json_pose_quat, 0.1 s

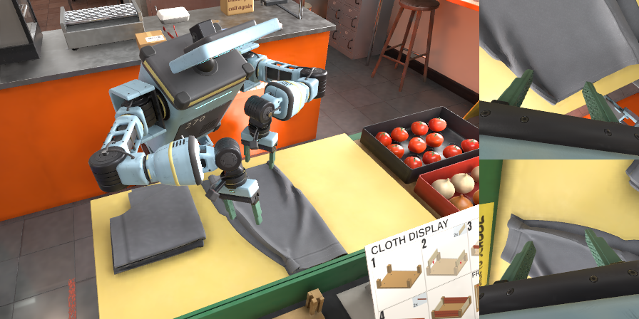R 586 -246 924, 28 1 -96, -92 -28 -27, 78. L 438 -32 917, 1 1 -100, -94 -33 -1, 78. Base. Camera 1082 -714 1702, -57 52 -64, 69 72 -3
{"right": {"position": [0.586, -0.246, 0.924], "rotation": [0.088, -0.793, 0.593, -0.108], "gripper": 0.078}, "left": {"position": [0.438, -0.032, 0.917], "rotation": [0.005, -0.815, 0.579, -0.002], "gripper": 0.078}, "base": [0.000, 0.000, 0.000]}

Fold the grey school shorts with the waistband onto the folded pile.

{"right": {"position": [0.563, -0.242, 0.924], "rotation": [0.069, -0.752, 0.650, -0.085]}, "left": {"position": [0.462, -0.019, 0.918], "rotation": [0.005, -0.767, 0.641, -0.003]}}
